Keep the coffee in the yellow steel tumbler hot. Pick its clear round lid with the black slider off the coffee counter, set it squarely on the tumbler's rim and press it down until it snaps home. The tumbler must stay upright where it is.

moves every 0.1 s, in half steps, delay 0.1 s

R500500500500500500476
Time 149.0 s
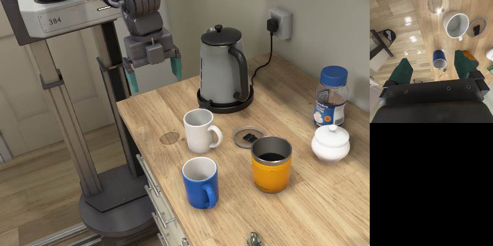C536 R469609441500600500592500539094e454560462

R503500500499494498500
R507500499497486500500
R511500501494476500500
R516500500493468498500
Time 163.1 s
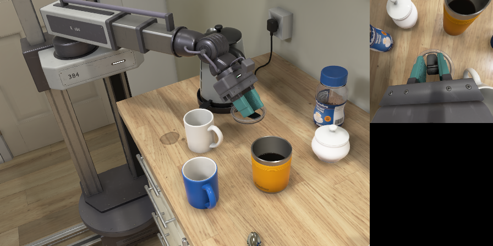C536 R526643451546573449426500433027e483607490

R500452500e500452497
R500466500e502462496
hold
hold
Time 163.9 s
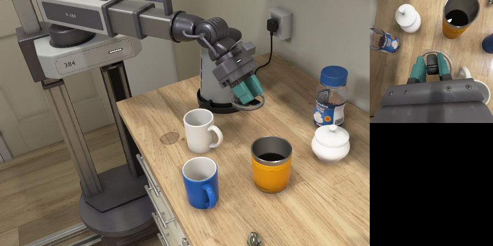C536 R526634451545574450426500433027e484598490

R503500463500514500500
R503500442500522500500
R505500428500528500500
R505500428500528500500
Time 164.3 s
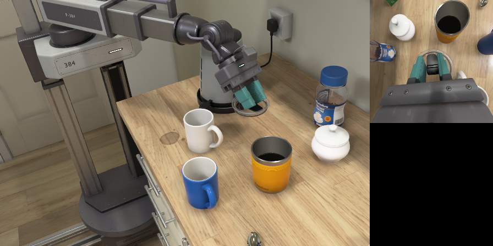C536 R526634441538574445418500443027e488598483

R505500438500524500500
R502498456498516501500
R500498472498512501500
R500498484
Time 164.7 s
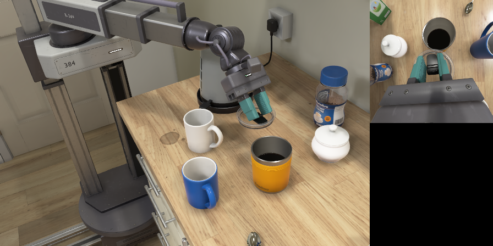C536 R527634431531574441411500454027e492598476

hold
hold
hold
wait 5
R504500483
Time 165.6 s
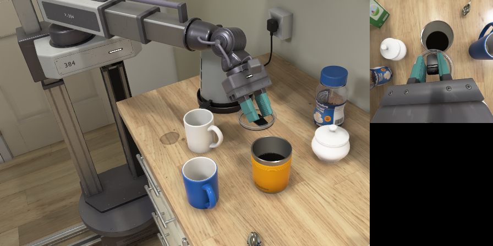C536 R527634430529574440410500456027e493598475

R510500465
R515500443
R517500430
R517500433
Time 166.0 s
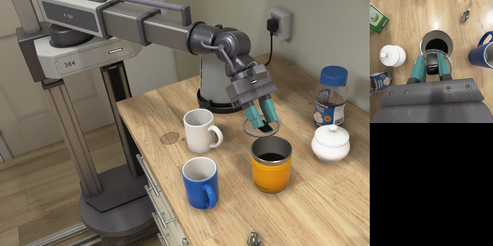C536 R529634421529574440410500456027e495598469

R515500443
R511498460
R506498474
R504500486
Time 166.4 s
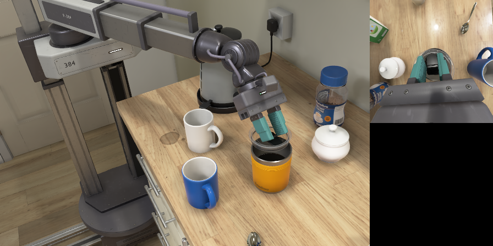C536 R532634411529574440410500456027e499598458

R502500493
R500500497
hold
hold
hold
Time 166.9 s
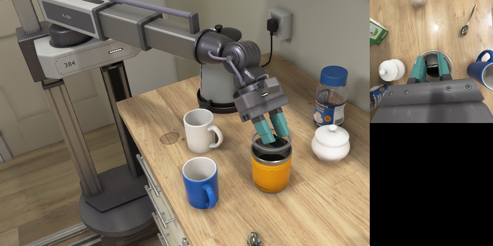C536 R532634409529574440410500456027e499598456

R500510500e500510500
R500522500e500524500
R500532500e500532500
R500528500e500528500
hold
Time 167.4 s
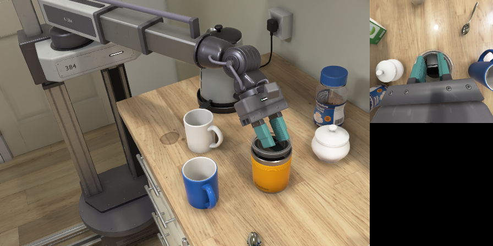C536 R532638409529574440410500456027e499601456

hold
hold
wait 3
R500498500499500498500
R500496500497500497500
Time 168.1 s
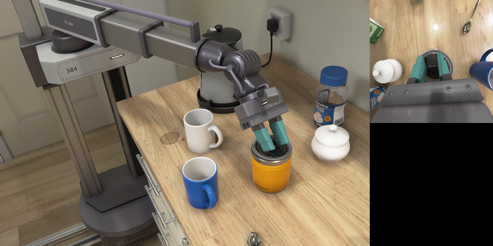C536 R532639410529574440410500456027e499603456

R502496499
R502498496
R502502496501500502500
R502504499
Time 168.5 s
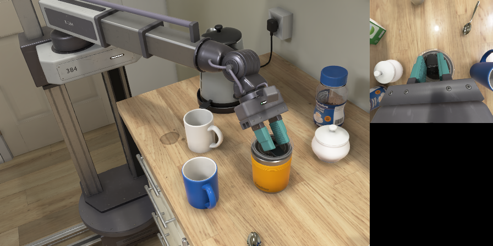C536 R532639409530573439410500456027e499603456

R500504500501500502500
hold
hold
hold
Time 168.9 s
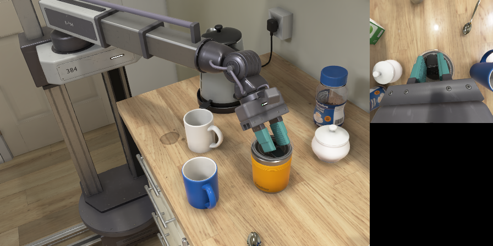C536 R532639409530574440410500456027e499603455

hold
R500504500
R500510500
R500510500
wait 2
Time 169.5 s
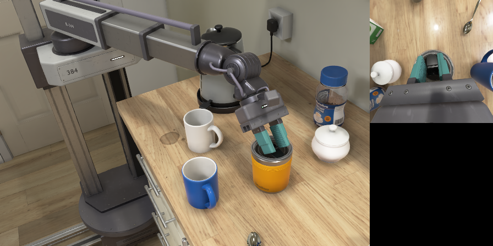C536 R532641409530574440410500456027e499605455

R502506499504500502500
R505510496508500504500
R505512493508500504500
R505512493508500504500
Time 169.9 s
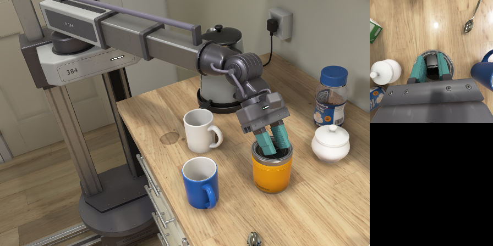C536 R532642409529576442410500456027e500605454

hold
hold
hold
R506508495
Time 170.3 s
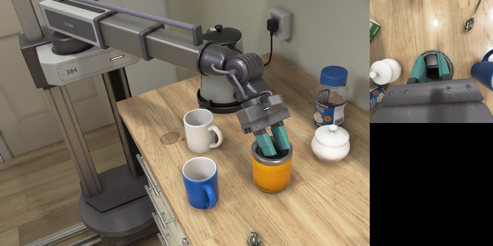C536 R532642409528578444410500456027e501605453

hold
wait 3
R505504496500500500500
R502502499497500500500
R502500499496500498500
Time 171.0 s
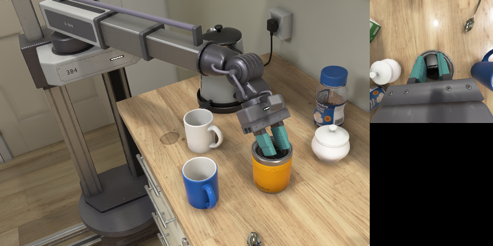C536 R532642409528577443410500455027e501605453

R500498500
R502498499499500498500
hold
hold
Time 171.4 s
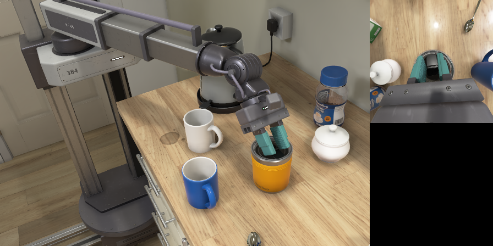C536 R532642409529576442410500455027e500605454

hold
hold
hold
R498496501499500498500
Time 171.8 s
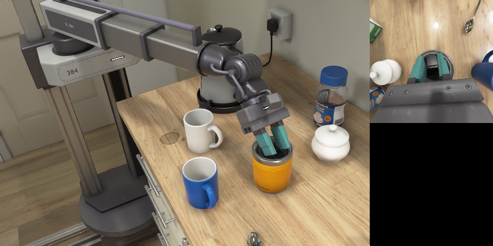C536 R533642409529576442410500455027e500605454

hold
hold
hold
R500500500501500502514
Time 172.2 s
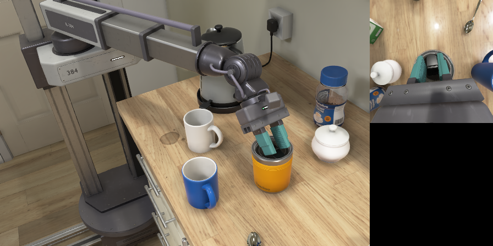C536 R532641409530575441410500455027e500605455

R500502500
R498502501501500502500
R498500501
R500494503496500498500
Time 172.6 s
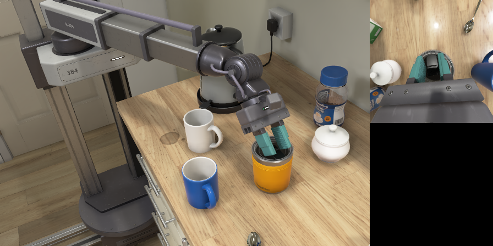C536 R532642409529576442410500456038e500605454

R501486502489500493500
R498478504484500490500
R497472505481500490540
R490470513478500490540
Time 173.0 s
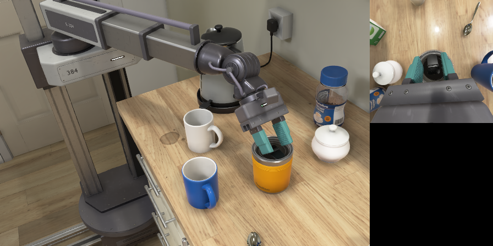C536 R532639409532571437410500455041e498605457

R484470524479500491540
R472474542482500491535
R464478557486500493500
R456482566489500493500
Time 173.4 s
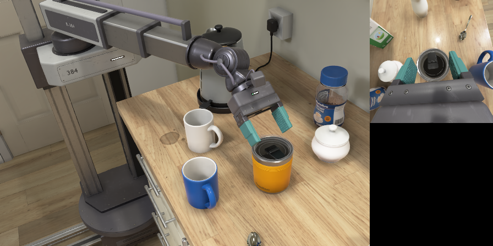C536 R529634414536559428410500456077e493605466

R455486567492500496500
R461492559495500497500
R469494547
R479498534
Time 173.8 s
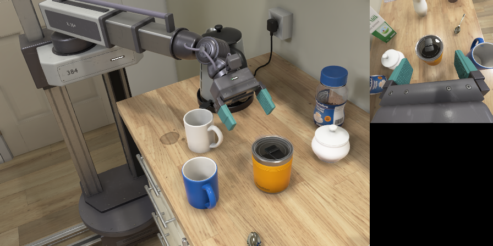C536 R520631427538553424410500455094e483605480

R484500521
R493500511
hold
R500500500
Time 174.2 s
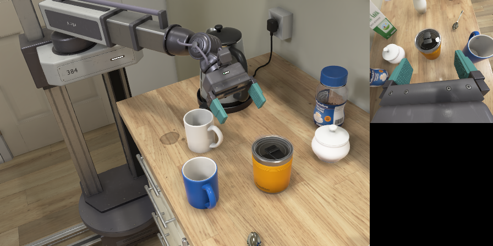C536 R517630432538553424410500456094e479605485

hold
hold
hold
hold
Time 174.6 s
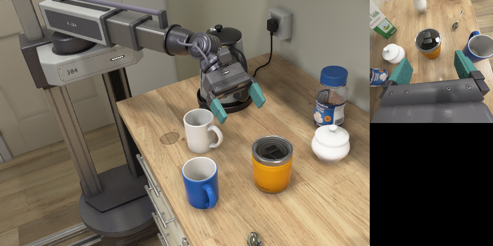C536 R517630432538553424410500456094e479605485

hold
hold
hold
hold
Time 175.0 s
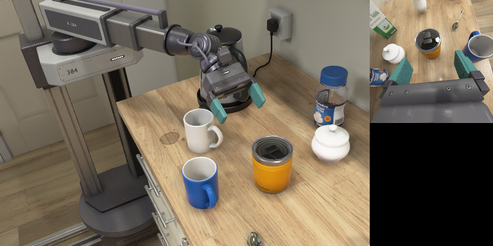C536 R517630432538553424410500456094e479605485

done
